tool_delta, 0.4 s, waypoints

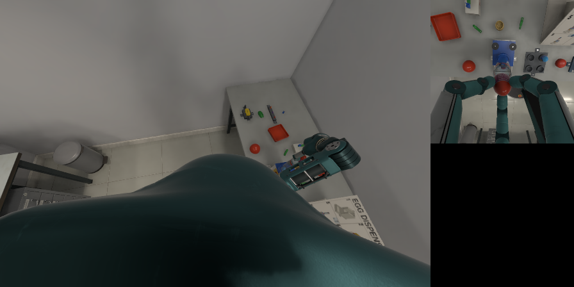R 380 617 222, 6 100 4, -30 5 -95, 26, tips 0 -22 151, 19 11 151, -17 10 151. Base. Camera 962, 0 91 42, 100 0 0

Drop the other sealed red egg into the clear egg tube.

R500500504500500499484t500504498i496496498m502497499 B500500500
